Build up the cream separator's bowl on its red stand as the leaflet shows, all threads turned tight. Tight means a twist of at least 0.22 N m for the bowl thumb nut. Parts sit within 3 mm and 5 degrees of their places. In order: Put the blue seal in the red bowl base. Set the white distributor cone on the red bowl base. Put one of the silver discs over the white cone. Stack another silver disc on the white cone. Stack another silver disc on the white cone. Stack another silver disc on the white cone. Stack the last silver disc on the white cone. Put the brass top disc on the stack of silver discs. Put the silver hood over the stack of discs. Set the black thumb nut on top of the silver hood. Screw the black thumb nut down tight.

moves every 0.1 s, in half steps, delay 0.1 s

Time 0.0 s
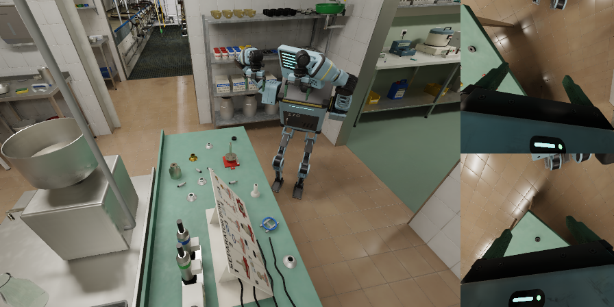C538 R539650613500600499591499458110e521622683 L592638551500600500591500458110e660621550

hold
R500496500 L500494500
R501482501e507480504 L501482501e503480506
R500466503e510462507 L501466504e503462509
R501452501499500501500e513450507 L501450504499500501500e501454513
R501446501e516448504 L501444501e494454517
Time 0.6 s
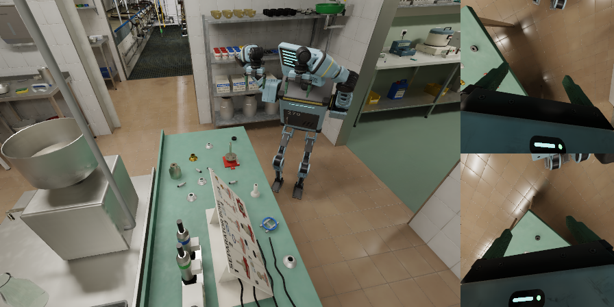C538 R539641613500600498591500458110e523615684 L592629552499600499591500458110e660614552

R500450500e511452503 L500450500e497456514
R500456500e507454504 L500456500e499458510
R500462500e504456504 L499462499e500458508
R500460500e506456503 L499460499e500458508
R500458500e507454504 L500460500e500458508
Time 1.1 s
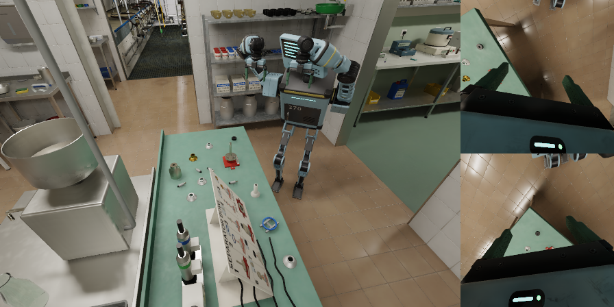C538 R539629614500600498591500458110e525602685 L592617552499600499591500458110e659602556

R499462499e506454503 L499464499e500460506
R500474497e501456504 L499474496e503464500
R499490496501500499500e499472501 L499490496501500499500e503480497
L499502496
hold
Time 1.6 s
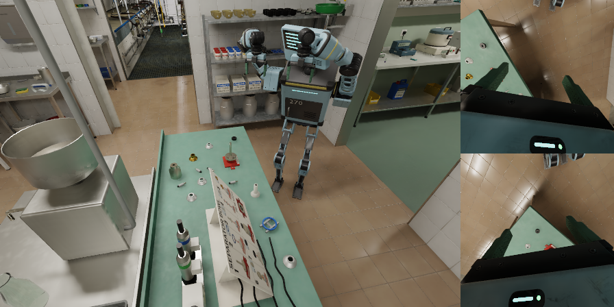C538 R539625613501600499591499458110e525593685 L592613551500600500591500458110e660596556

hold
hold
hold
hold
R497498500497502500500
R496496501
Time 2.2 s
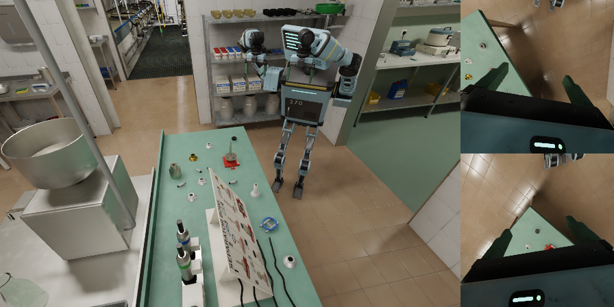C538 R539625613500600499591499458110e525594685 L592613551500600500591500458110e659596556

R494496503494506500500
R493494504490508499500
R490492504487510498500
R490490504487510498500
R489488506486512497500
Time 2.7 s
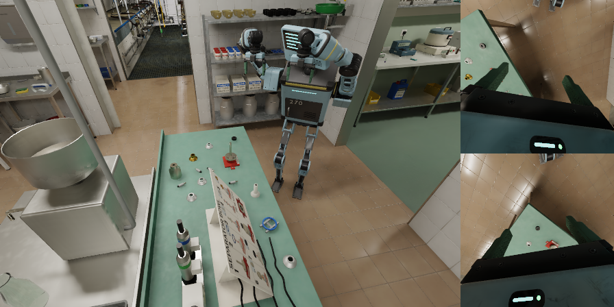C538 R537623614501600491588495452110e524597690 L592613551500600500591500458110e659596556

R486488506483514497500e497520531
R483486506479516496500e497522534
R484484507477518494500e494528534
R483482508476518493500e491534534
R482482507476518493500e490538532
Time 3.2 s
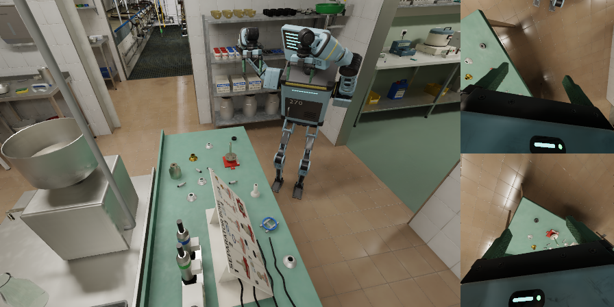C538 R533620615503596473579481442110e523604698 L592613551500600500591500458110e660596556

R480480506475518491500e488540531
R480480506472518488500e488544531
R482478507469518488500
R483478506470518487500
R483476503470518484500
